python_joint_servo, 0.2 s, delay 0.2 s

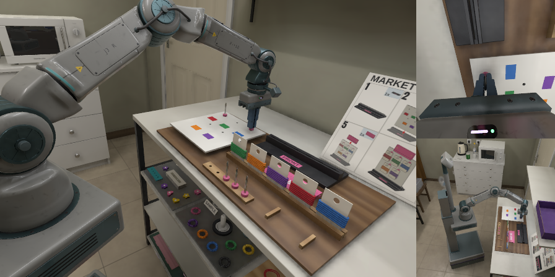R joints 3 58 -32 62 30 67 80, 690 -206 55, 1 0 -100, -91 40 -1, 4. Torso joints 457. Base. Camera -79 -477 409, 76 45 -47, 53 -85 5
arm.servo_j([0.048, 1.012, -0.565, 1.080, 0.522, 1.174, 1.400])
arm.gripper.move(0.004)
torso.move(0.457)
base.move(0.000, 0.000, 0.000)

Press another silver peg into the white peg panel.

arm.servo_j([0.054, 1.040, -0.555, 1.079, 0.529, 1.151, 1.397])
arm.gripper.move(0.000)
